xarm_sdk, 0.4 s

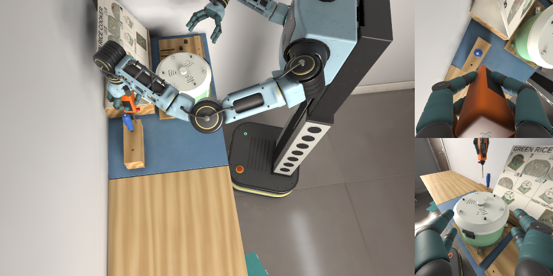R 427 -142 1029, 35 86 -38, 92 -38 0, 100, tips 19 -58 131, 19 59 131, -19 58 131, -19 -58 131. L 592 280 1101, 0 0 -100, -65 -76 0, 18, tips 19 18 128, 19 -17 129, -19 -16 129, -19 18 130. Base. Camera 242 768 1971, 7 -42 -90, -98 -19 2
right.set_servo_cartesian([426.6, -142.1, 1029.3, 179.8, -67.8, 67.8])
right.set_gripper_position(763)
right.move_thumb(18.6, -58.0, 131.0)
right.move_index(18.6, 58.5, 131.4)
right.move_middle(-18.6, 58.4, 131.2)
right.move_ring(-18.6, -57.9, 131.0)
left.set_servo_cartesian([591.5, 280.1, 1100.5, -180.0, 0.3, -40.7])
left.set_gripper_position(139)
left.move_thumb(19.2, 17.7, 128.3)
left.move_index(18.6, -16.7, 129.3)
left.move_middle(-18.6, -16.1, 129.3)
left.move_ring(-18.6, 18.1, 129.7)
base.move(0.0, 0.0, 0.0)

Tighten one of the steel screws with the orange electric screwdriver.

right.set_servo_cartesian([426.7, -142.6, 1029.1, 179.8, -67.8, 67.8])
right.set_gripper_position(764)
right.move_thumb(18.6, -58.4, 130.7)
right.move_index(18.6, 58.4, 131.5)
right.move_middle(-18.6, 58.3, 131.2)
right.move_ring(-18.6, -58.5, 131.4)
left.set_servo_cartesian([572.7, 157.6, 1116.7, -180.7, 0.3, -50.7])
left.set_gripper_position(24)
left.move_thumb(17.6, -15.5, 108.2)
left.move_index(19.6, 32.2, 84.3)
left.move_middle(-17.6, 31.1, 85.2)
left.move_ring(-17.6, -31.8, 83.7)
base.move(-0.2, -0.1, 0.0)
